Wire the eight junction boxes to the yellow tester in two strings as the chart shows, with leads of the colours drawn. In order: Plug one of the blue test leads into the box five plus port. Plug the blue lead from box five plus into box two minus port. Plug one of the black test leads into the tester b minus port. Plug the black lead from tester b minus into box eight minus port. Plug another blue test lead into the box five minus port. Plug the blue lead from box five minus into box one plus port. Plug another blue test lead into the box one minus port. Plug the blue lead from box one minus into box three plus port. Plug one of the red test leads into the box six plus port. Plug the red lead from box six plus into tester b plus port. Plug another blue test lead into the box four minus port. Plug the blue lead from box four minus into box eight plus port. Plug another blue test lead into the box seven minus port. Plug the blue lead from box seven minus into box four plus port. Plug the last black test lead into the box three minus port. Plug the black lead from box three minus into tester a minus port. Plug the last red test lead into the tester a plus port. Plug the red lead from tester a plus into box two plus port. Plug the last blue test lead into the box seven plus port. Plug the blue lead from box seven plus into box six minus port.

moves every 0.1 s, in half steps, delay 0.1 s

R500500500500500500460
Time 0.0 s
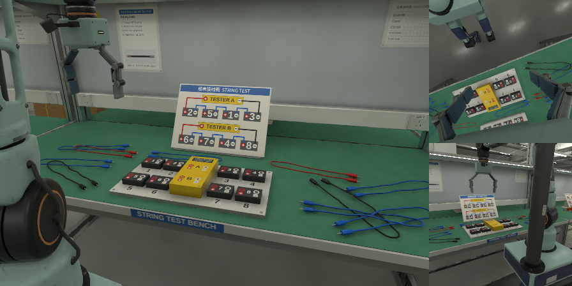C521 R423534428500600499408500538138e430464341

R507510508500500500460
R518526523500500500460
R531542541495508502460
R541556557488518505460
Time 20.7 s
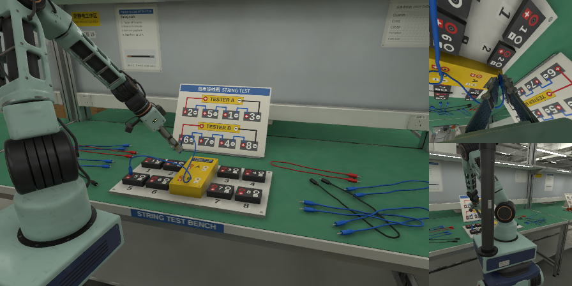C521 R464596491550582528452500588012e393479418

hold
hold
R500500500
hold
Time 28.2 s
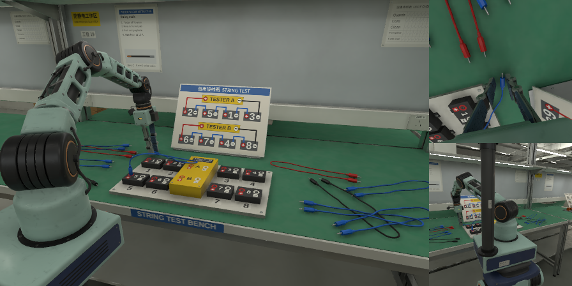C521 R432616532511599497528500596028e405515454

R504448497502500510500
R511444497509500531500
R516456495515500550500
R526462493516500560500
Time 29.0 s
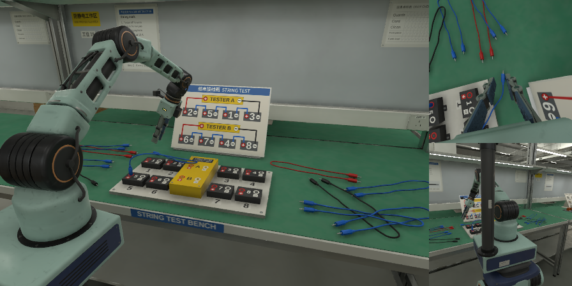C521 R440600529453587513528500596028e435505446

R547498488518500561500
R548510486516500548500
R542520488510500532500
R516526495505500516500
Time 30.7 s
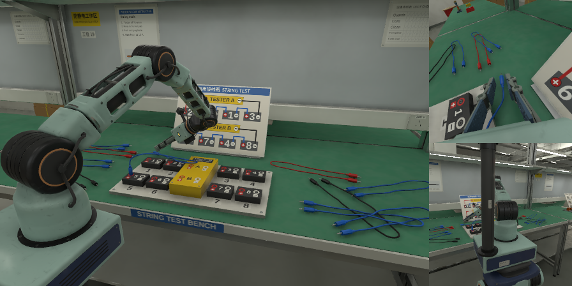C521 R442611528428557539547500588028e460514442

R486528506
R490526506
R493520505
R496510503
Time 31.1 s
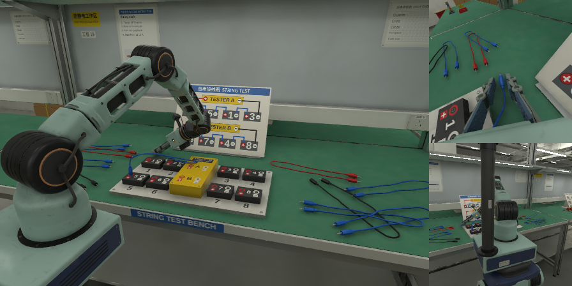C521 R438617530430557542551500586028e459516443

hold
R497506501498502499472
hold
R499506502501500498500
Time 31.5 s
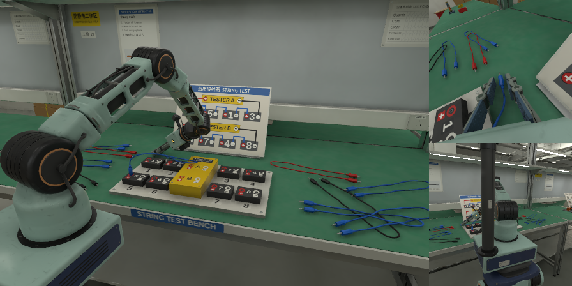C521 R438617530430557542552501586027e459516443

R501506503
hold
hold
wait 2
R503476499
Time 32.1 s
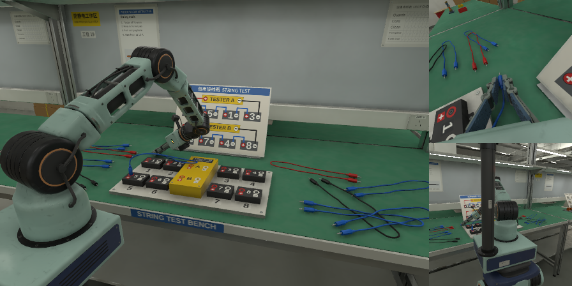C521 R438617530430557542552500586012e459516443

R504442497e480456486
R508402488497496496500
R514386482493490487500
R515390479485478472500
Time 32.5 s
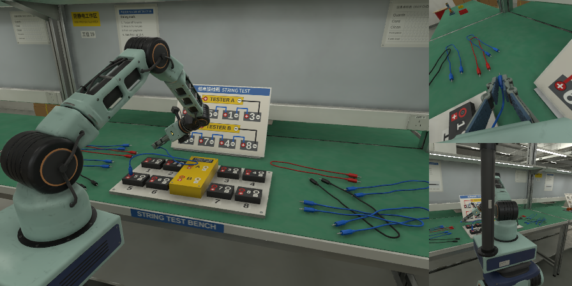C521 R439606529430558542551500586012e456508440

R512402481479468458500
R512416481478464451500
R517422475481462445500
R525434464484462443500
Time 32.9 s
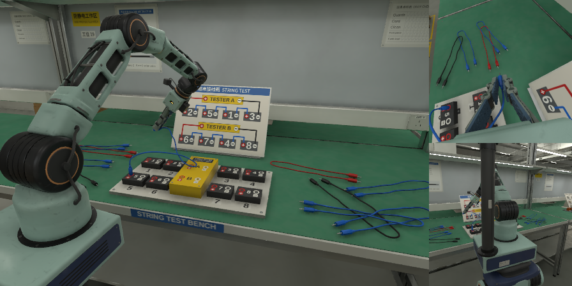C521 R442584524444580520533499595012e443496437

R533446454489464443500
R537464445493464443500
R542478436496462442500
R545494433499462441500
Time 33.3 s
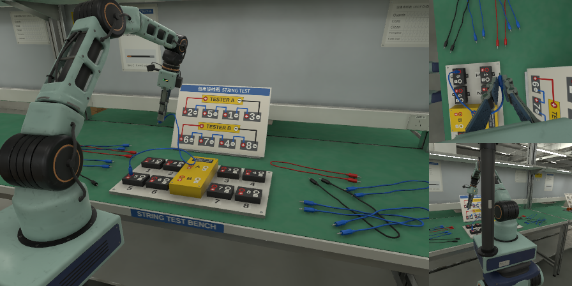C521 R448573515479598503505498600012e430488433

R546506432503462441500
R546522432508462441500
R544536437511462443500
R534560450515464445500
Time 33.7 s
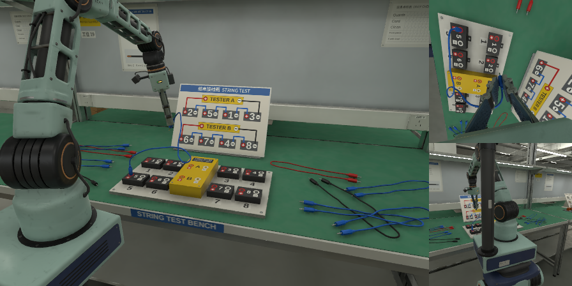C521 R459575498526596508473499596012e415473413

R521580464518466451500
R506592476515474467500
R497588487506484483500
R500570496
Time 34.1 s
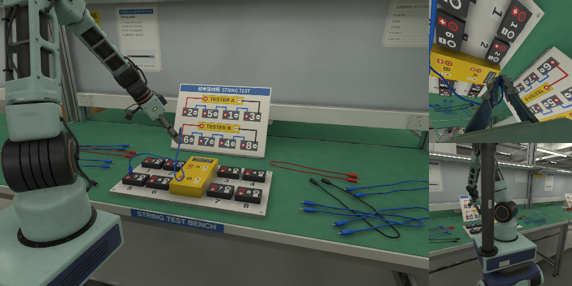C521 R464589492549583526454499589012e407473411

R501544498501498498500
R500524496
R499510497
hold
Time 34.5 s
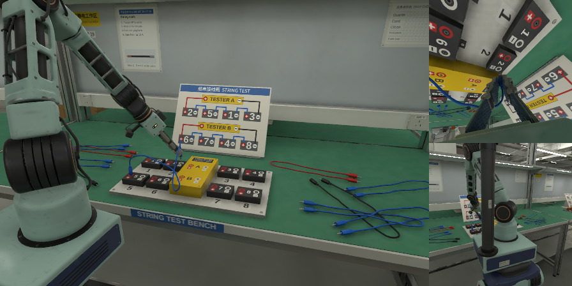C521 R464600491551581528452500588012e400478419

hold
hold
R502508501
R503514504
R501514503
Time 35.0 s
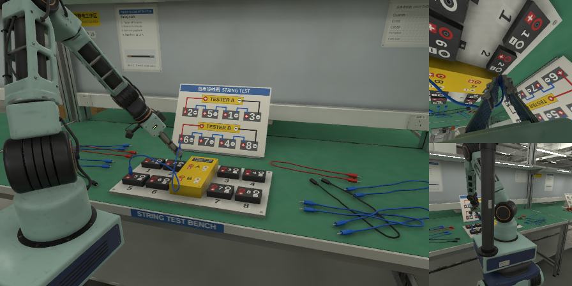C521 R464601491551582528452500588012e399478420

R500512500
R500512500
R500512500
hold
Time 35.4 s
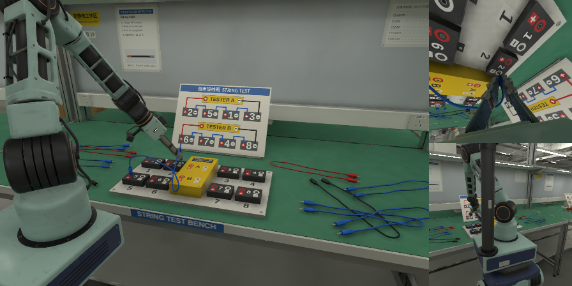C521 R464604491551581528452500588012e398480422

hold
hold
hold
R499514502
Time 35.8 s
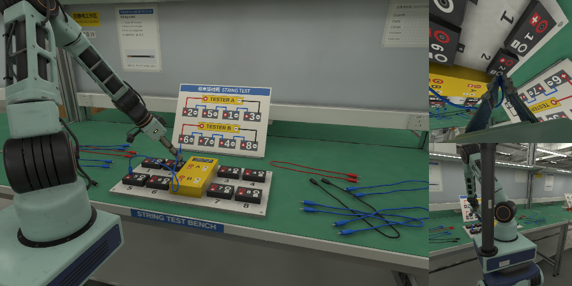C521 R464604491551581528452500588012e397481423

R500524500
R502530501
R502532501
R501524503
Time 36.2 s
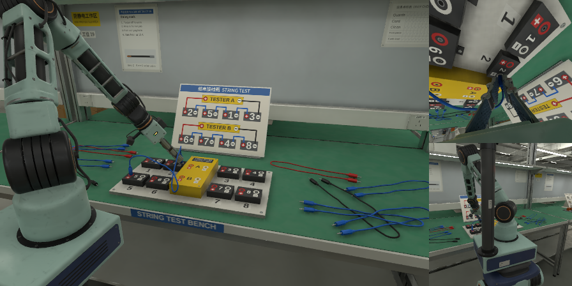C521 R464607491551581529452499588012e395483425

hold
hold
R500510500
R502498501
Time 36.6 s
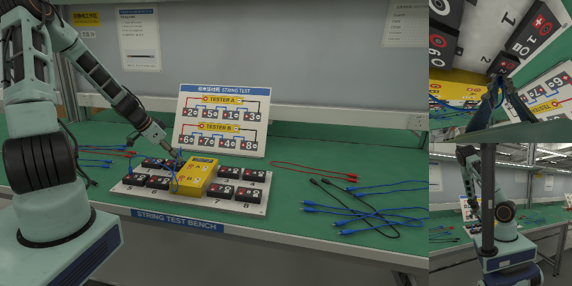C521 R464607491552580529452499588012e393484426

R502496501
hold
R500496500
hold
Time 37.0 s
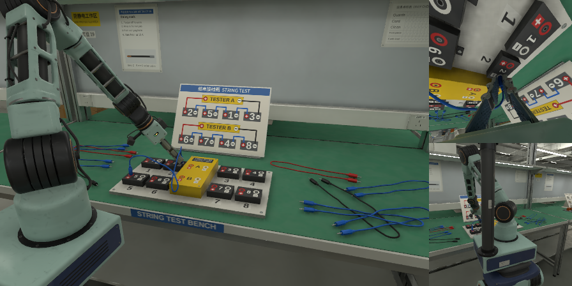C521 R464607491550582528452500588012e397483424

R500496500500500500511
hold
hold
hold
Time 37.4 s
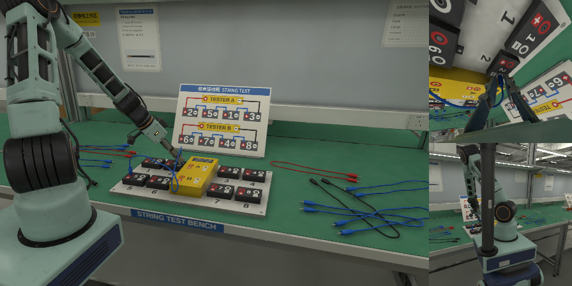C521 R464606491550582528452500588023e397482424

R498498499500500500505
R488474494
R477442488
R469408486499496502500
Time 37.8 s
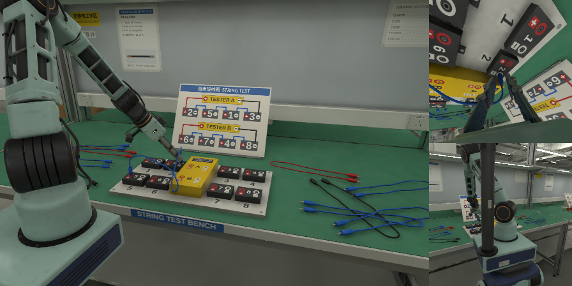C521 R462603490550582528452500587028e397480422

R464390486495490506500
R459394488487476516500
R454412488481462524500
R442434491475452527500
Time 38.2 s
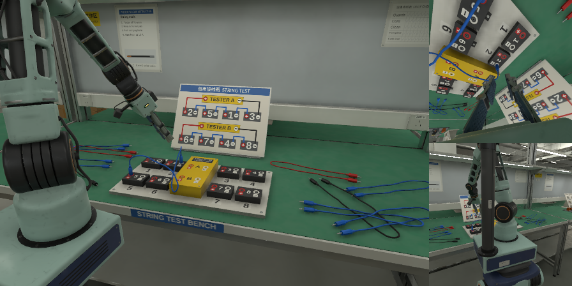C521 R454581487540587529441500580028e409468401

R427456489469448529500
R419478492466446527500
R413490494462444526500
R412496493460444522500
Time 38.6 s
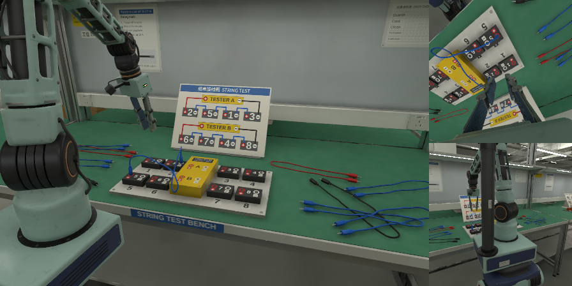C521 R438572485511598517414501552028e416466393

R413498494460446518500
R412500496458446512500
R410502496455446509500
R408502496455446504500
